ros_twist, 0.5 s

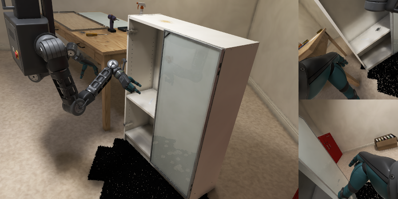R 493 -350 682, 69 -52 -51, -61 -79 -1, 57, tips 15 -2 125, 15 95 126, 6 43 74, -10 40 66. L 345 49 643, 0 0 -100, -100 0 0, 96, tips 15 12 123, 21 -106 124, 4 -106 125, -13 -107 122. Base. Camera -274 -1396 1321, 56 68 -48, 80 -60 8

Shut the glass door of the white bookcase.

finished: true
